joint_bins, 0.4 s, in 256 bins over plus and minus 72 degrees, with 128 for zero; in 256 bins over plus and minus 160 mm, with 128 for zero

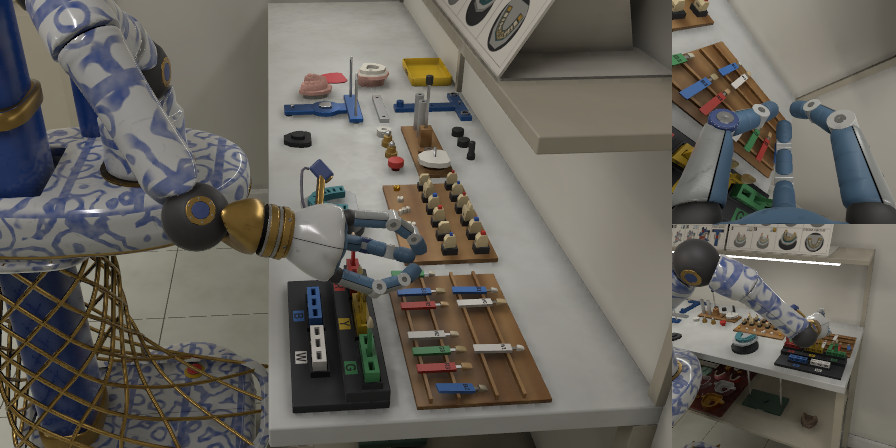R joints 100 48 36 102 72 49 -72, 432 -437 129, 95 6 -30, 18 -90 39, 15, tips 0 -15 146, 14 8 147, -13 7 146. Torso joints 455. Base. Camera 284 -1126 596, 8 85 -52, 100 -8 0

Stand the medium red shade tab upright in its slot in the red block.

85 112 104 127 99 97 180 26 128 128 128 128 128 128 128 128 128 128 128 128 128
